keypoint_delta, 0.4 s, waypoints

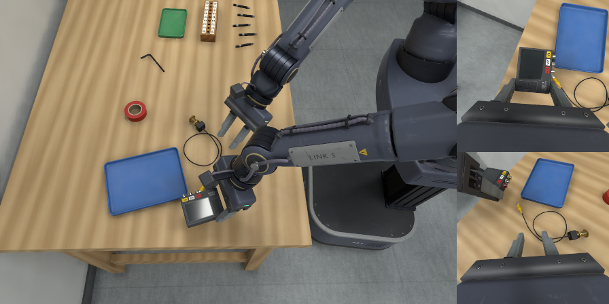R 18 698 405, -49 77 -41, -64 0 77, 37. L -10 697 234, -40 91 -13, -32 0 95, 69. Camera 775, 2 89 46, 100 -3 0

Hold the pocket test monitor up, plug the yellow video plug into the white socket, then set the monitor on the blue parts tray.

R476504450500498498499499497 L482499459538499543453499556
